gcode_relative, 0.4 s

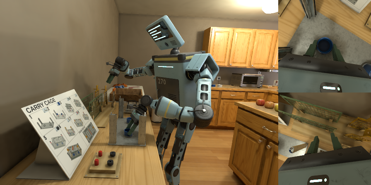R 433 -355 1123, 50 -1 -87, 0 -100 1, 40. L 484 148 887, 52 -11 -85, -22 -98 0, 48. Base. Camera 872 890 1270, -51 -84 -17, -86 51 5

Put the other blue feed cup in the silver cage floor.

T2 G91 G1 X-0.4 Y0.3 Z-0.1 A0.0 B0.0 C0.0 S64.1
